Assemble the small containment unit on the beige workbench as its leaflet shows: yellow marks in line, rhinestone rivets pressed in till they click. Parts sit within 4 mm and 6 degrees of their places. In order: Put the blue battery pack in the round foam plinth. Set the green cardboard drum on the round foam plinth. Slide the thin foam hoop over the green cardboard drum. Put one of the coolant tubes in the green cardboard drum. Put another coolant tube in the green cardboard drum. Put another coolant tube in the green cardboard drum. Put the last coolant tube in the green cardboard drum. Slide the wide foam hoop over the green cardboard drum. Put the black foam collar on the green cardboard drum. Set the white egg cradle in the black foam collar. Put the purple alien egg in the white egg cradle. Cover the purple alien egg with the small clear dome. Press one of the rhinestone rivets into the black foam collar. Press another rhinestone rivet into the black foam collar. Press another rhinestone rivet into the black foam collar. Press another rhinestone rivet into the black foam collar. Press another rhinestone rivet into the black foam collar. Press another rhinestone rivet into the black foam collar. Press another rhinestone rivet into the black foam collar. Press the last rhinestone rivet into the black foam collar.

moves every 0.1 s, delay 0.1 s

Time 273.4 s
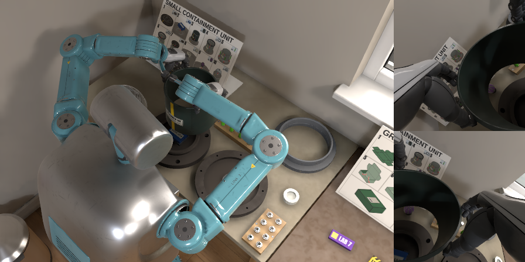C555 R509768469489598515581500559077t510501625i518594626m504592625e549729399 L481767503495600507428501431078t511500624i519405625m504409625e398742503

R496508503t505506501i502494501m500499500
R497501502t505505501i502495501
Rt505503501i502496501m500501500
Rt505501500i502497500
Rt505500500i502498500 L502500497 B499500500
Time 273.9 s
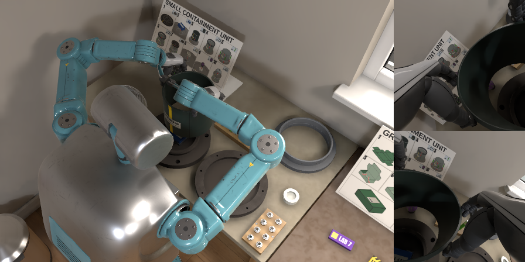C555 R508771470489598515581500559077t510501625i519594625m504592625e549730400 L480771503495600507428501431078t511500624i519405625m504409625e397743503

B490500500
Rt505500501m500501500 B476500499
Rt505499501 B463501499
R496496499501499500500i503499501 B460501499
R497498501t505501501i503498501 B469501499
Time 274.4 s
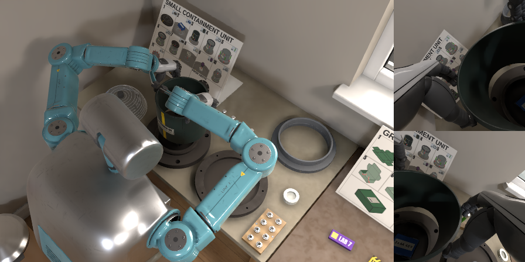C555 R499771459489598515581500559080t510499625i518594625m504594625e540730389 L471771493495600507428501431078t511500624i519405625m504409625e388743493

Rt505505501i503496501m500499500 B485500500
Rt505509501i502492501m500497500
Rt505515501i502489501m500495500
hold
Rt505511501i502490501m500498500
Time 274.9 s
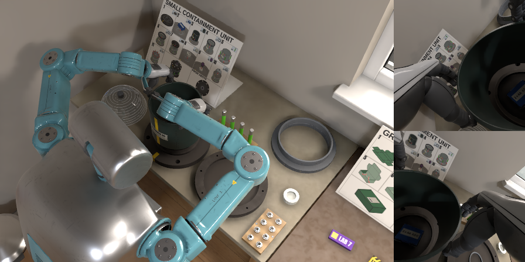C555 R497772457489598515581501559074t510503625i518594626m504590625e537730387 L468771491495600507428501431078t511500624i519405625m504409625e385743490

Rt505506501i502492501m500501500
Rt505503500i502494500m500502500
Rt505501500i502496500m500503500
Rt505500500
Rt505499501i503497501m500502500
Ri503498501
R497502502t505499500m500502500 L502502497
R497508501t505501500m500501500 L501509497500501500500
